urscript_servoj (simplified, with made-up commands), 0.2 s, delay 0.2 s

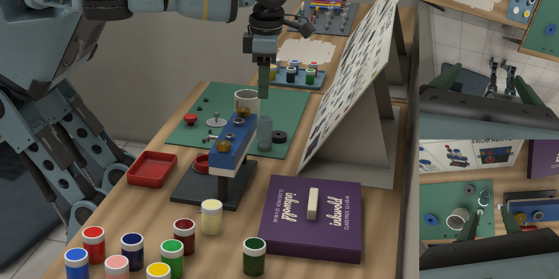R joints 129 43 -100 75 -82 89 22, 606 -327 155, 0 0 -100, 15 -99 0, 48. L joints 152 54 -82 119 127 -109 73, 353 238 357, 0 0 -100, 0 -100 0, 110. Torso joints 389. Camera 849 -1649 703, -23 86 -45, 96 26 1
right: servoj([2.2517, 0.7534, -1.7523, 1.3033, -1.4280, 1.5561, 0.3846])
right: rq_move(144)
left: servoj([2.6574, 0.9380, -1.4301, 2.0783, 2.2086, -1.9078, 1.2788])
left: rq_move(0)
set_torso([0.389])

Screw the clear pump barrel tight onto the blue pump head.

right: servoj([2.1988, 0.7224, -1.7737, 1.2970, -1.4451, 1.4890, 0.0035])
